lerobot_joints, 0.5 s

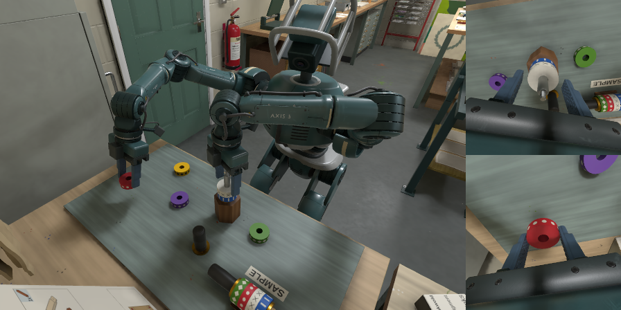R joints 120 24 -118 64 -67 76 -150, 620 -183 960, 26 1 -97, -8 100 -1, 51. L joints 128 16 -112 80 127 -88 40, 474 55 995, 1 0 -100, 27 96 0, 66. Torso joints 245. Base. Camera 820 386 1456, -59 -53 -62, -67 74 0
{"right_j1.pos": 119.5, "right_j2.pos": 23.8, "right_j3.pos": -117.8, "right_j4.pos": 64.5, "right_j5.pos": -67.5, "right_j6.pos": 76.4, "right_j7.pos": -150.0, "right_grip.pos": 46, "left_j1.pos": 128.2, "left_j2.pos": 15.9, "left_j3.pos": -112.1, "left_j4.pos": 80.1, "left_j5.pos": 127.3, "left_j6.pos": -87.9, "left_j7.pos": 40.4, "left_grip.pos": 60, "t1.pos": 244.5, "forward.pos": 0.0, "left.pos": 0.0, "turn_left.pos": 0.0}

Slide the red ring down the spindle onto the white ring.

{"right_j1.pos": 127.5, "right_j2.pos": 16.4, "right_j3.pos": -113.3, "right_j4.pos": 70.2, "right_j5.pos": -63.1, "right_j6.pos": 82.4, "right_j7.pos": -137.7, "right_grip.pos": 41, "left_j1.pos": 135.5, "left_j2.pos": 17.1, "left_j3.pos": -108.8, "left_j4.pos": 69.9, "left_j5.pos": 130.8, "left_j6.pos": -100.6, "left_j7.pos": 30.7, "left_grip.pos": 60, "t1.pos": 244.7, "forward.pos": -0.2, "left.pos": 0.0, "turn_left.pos": 0.0}
